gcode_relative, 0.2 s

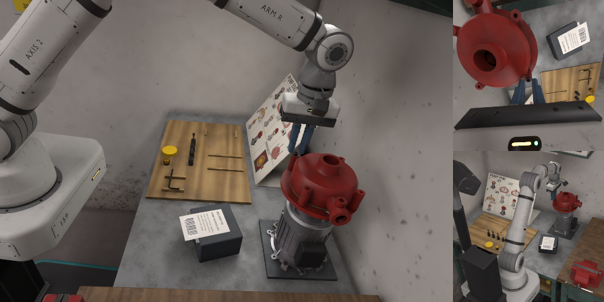R 671 104 295, 0 0 -100, -100 0 0, 14. Base. Camera 507 -429 637, 1 82 -58, 99 7 11

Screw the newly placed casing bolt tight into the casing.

G91 G1 X-2.1 Y-0.5 Z-0.3 A0.0 B0.0 C17.1 S13.6
